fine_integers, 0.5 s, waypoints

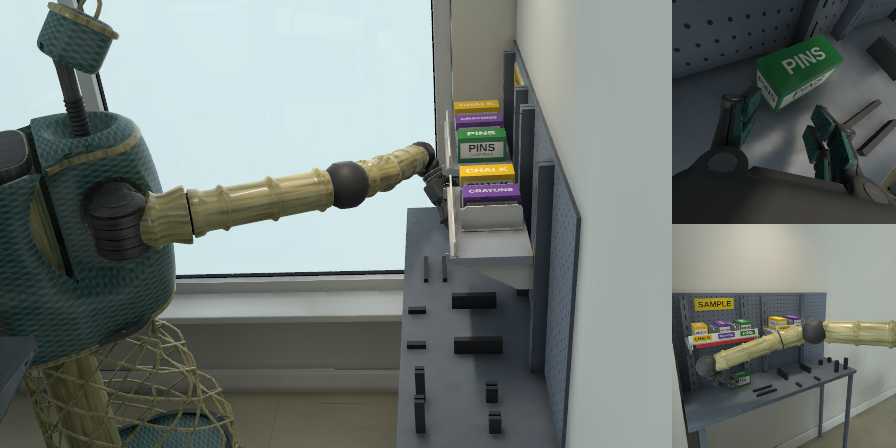R 997 -129 820, 20 -69 -70, -96 -28 0, 67. Base. Camera -29 -1779 1898, 32 82 -48, 91 -40 -9
99696,-12926,82006,20219,-15234,8524,6665,0,0,0

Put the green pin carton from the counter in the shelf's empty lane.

101129,-16530,80232,20290,-15244,8423,10782,4,0,4
